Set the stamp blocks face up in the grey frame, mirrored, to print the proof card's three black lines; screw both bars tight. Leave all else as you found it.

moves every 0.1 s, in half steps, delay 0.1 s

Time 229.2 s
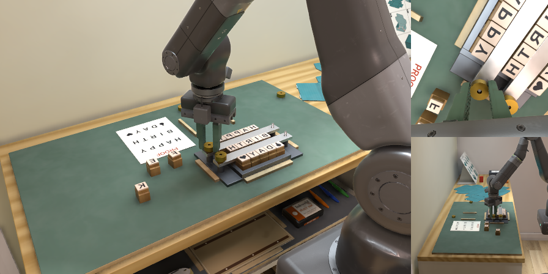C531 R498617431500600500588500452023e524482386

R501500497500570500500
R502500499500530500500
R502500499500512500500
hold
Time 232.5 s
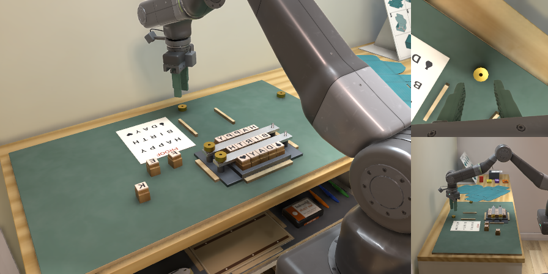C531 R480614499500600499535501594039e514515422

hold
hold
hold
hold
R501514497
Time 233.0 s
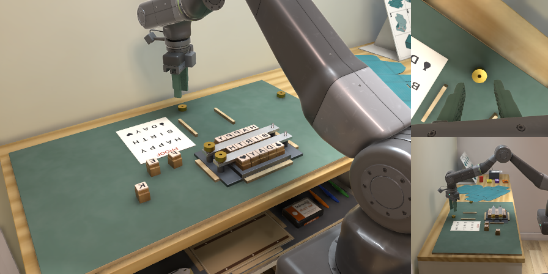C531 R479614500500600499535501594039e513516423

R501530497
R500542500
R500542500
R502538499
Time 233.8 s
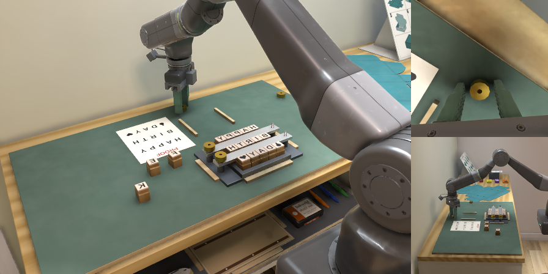C531 R479627499499600500535501594039e511522425

hold
hold
hold
hold
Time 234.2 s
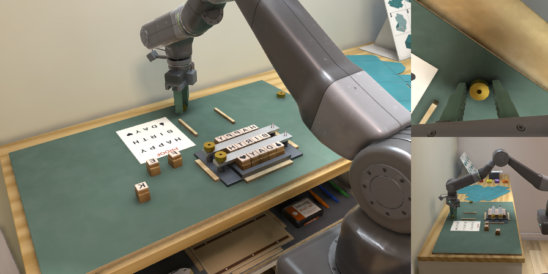C531 R479627500499600500535501594025e511522425

hold
hold
R501480497
R503460496
R508440494500492500500
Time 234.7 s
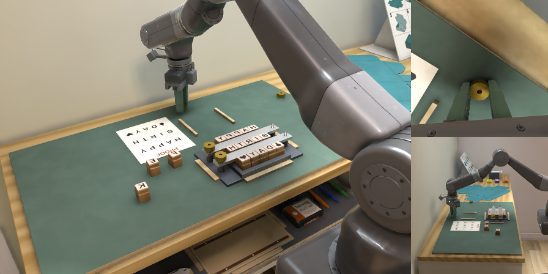C531 R479627500500600500535501594023e511521425

R515432489500482500500
R535438475500460500500
R555452461500440500500
R569470450500428500500
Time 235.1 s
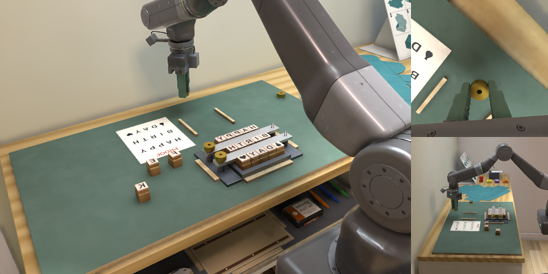C531 R483613497499600500519500598023e516512420

R575486444500422500500
R575494443499420498500
R575496444501420497500
R577498444500422500500
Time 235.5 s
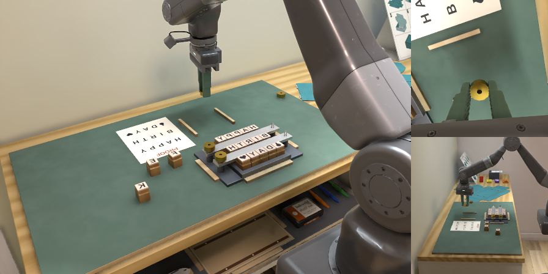C531 R498609485500600499463500593023e525498413

R577498444500422500500
R575498444500420500500
R575498443500420500500
R576500442500420500500
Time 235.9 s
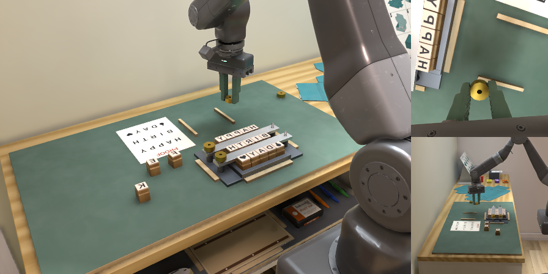C531 R515609473500600500417500555023e533489405

R575500444500422500500
R573504448499430498500
R565508451499440498500
R548512462500462500500
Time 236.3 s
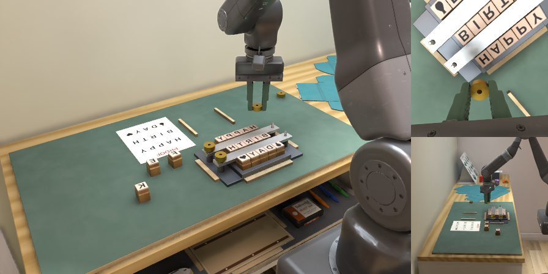C531 R531609461500600500400500501023e542483399

R530514475500482500500
R515510489
R505504496
hold
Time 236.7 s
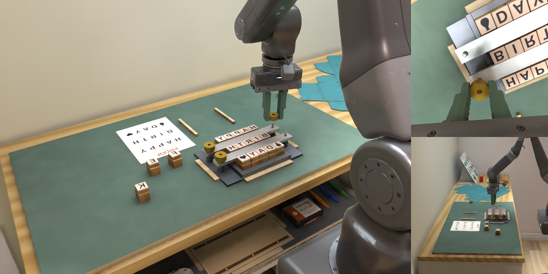C531 R539612455500600500401500483023e544481398

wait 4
R499498498
hold
hold
hold
R501504497
R501510497
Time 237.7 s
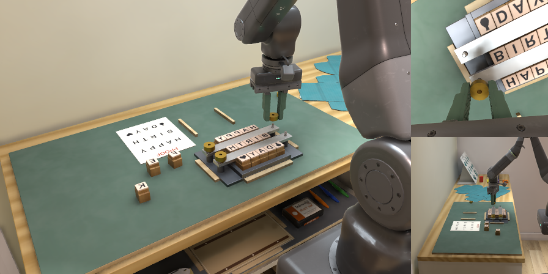C531 R538612455500600500401500483023e544481398

R501512497
R501508497
R501506497
R501506497
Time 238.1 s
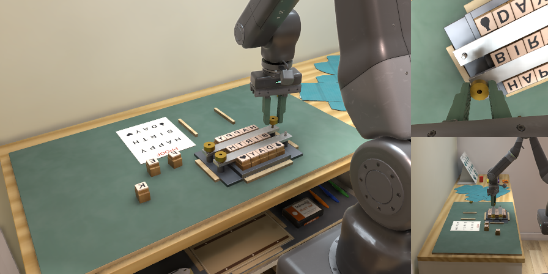C531 R539615455500600500401500483023e544482399

hold
hold
hold
R501502497
R501506497500508500500
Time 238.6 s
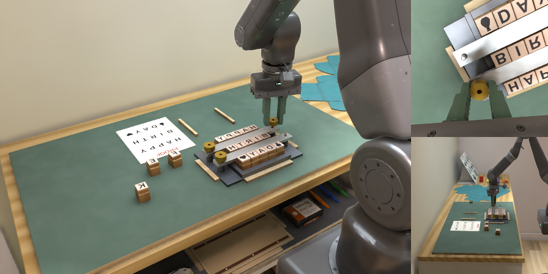C531 R539616455500600500401500483023e543483400

R499506498500546500500
R499502498500588500500
R499500498500606500500
R499500498500610500500
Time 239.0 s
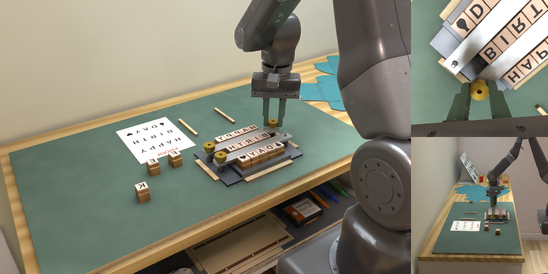C531 R539617455500600499404500527023e543483401

R499500498500610500500
R499500498500610500500
R499500498500610500500
R499500498500610500500
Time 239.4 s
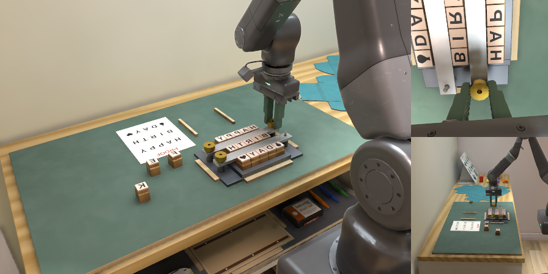C531 R539617455500600500455500589023e543483401

R501500497500612500500
R501500497500612500500
R501500497500610500500
R501500497500610500500
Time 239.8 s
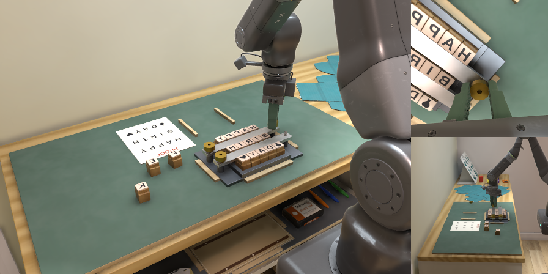C531 R539617455500600500537500593023e543483401

R499500498500610500500
R499500498500610500500
R501500497500610500500
R501500497500610500500
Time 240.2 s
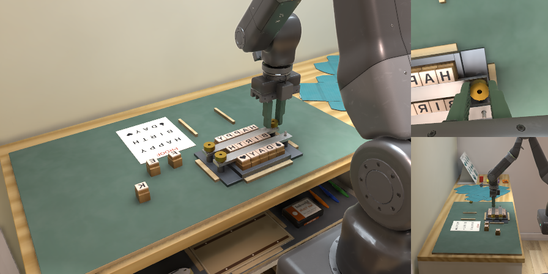C531 R539617455500600500593500536023e543483401

R501500497500610500500
R499500498500610500500
R499500498500610500500
R499500498500612500500
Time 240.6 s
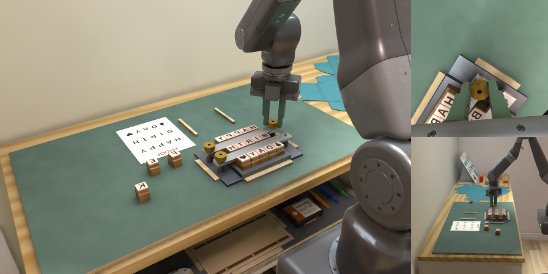C531 R539617455500600500589500455023e543483401

R499500498500612500500
R501500497500610500500
R499500498500610500500
R499500498500610500500
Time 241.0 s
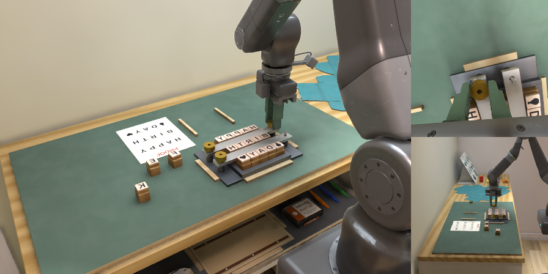C531 R539617455500600500526500403023e543483401

R499500498501610502500
R499500498501610502500
R499500498500610500500
R499500498500604500500
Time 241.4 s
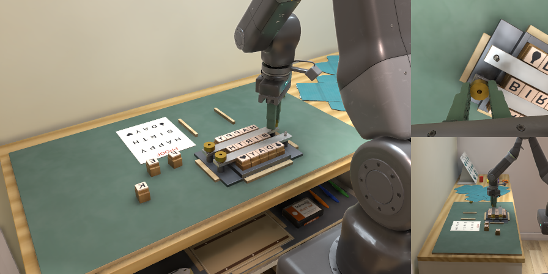C531 R539617455500600500446500416023e543483401

R499500498500564500500
R499500498500522500500
hold
hold
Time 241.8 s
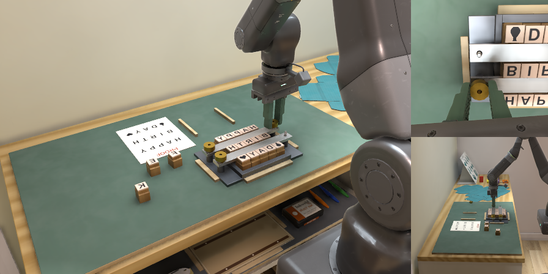C531 R539617455500600500418500443023e543483401

R499500498500500500510
R499500498500500500508
hold
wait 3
R501498497500492500500
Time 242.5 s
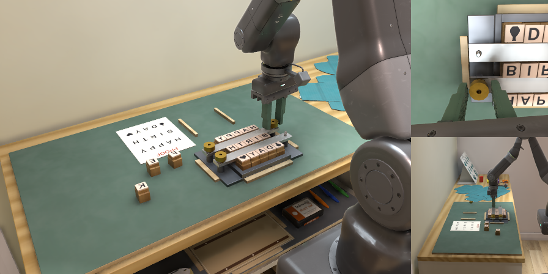C531 R538617455500600500418500443031e543483401

R501498497500454500500
R502498499501414502500
R500498500501396502500
R499498498500392500500
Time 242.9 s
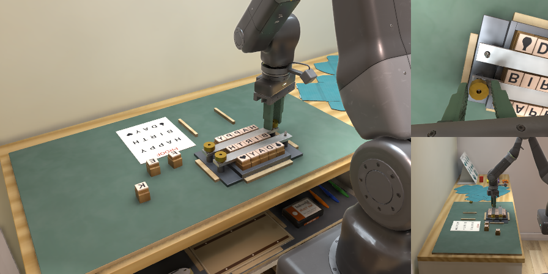C531 R538617455500600500442500419031e543483401

R499500498500392500500
R501500497500392500500
R501498497500392500500
R501498497500392500500
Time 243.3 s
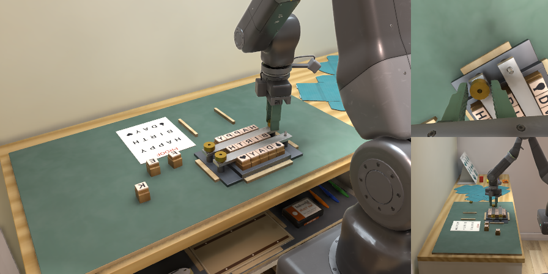C531 R538617455500600500519500402031e543483401

R502498499500392500500
R502498499500392500500
R499500498500392500500
R499500498500392500500
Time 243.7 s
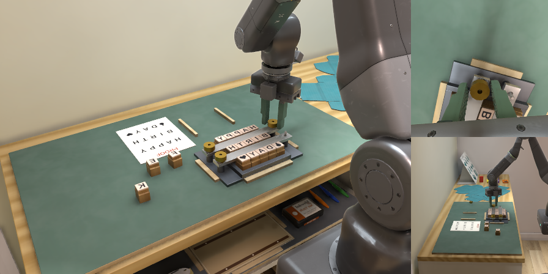C531 R539617455500600500585500447031e543483401

R501498497500392500500
R501498497500392500500
R501498497500392500500
R501500497500392500500
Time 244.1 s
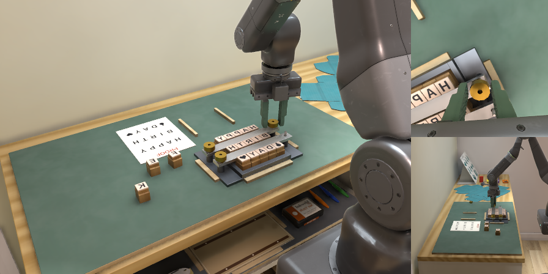C531 R538617455500600500597500525031e543483401

R501498497500392500500
R499498498500392500500
R500498500500392500500
R502500499500392500500
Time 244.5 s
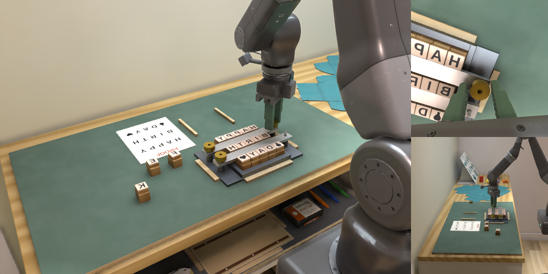C531 R538617455500600500548500588031e543483401

R501500497500392500500
R501498497500392500500
R501498497500392500500
R501498497500392500500
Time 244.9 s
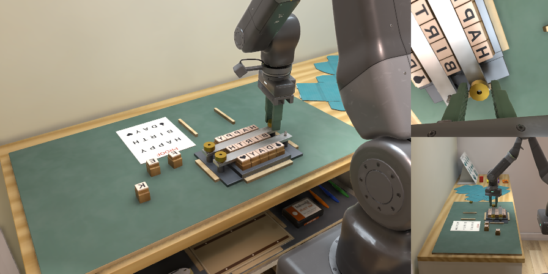C531 R538617455500600500468501595031e543483401

R499500498500392500500
R499498498501392502500
R502498499501392502500
R502498499500400500500
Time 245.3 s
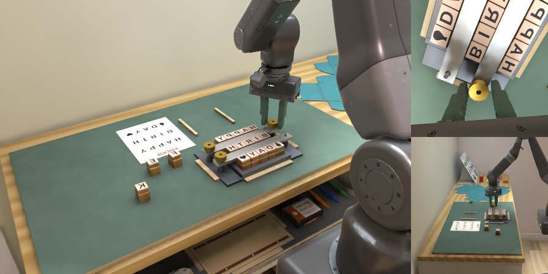C531 R538617455500600500409500542031e543483401

R501500497500438500500
R499500498500478500500
hold
R501498497500500500468
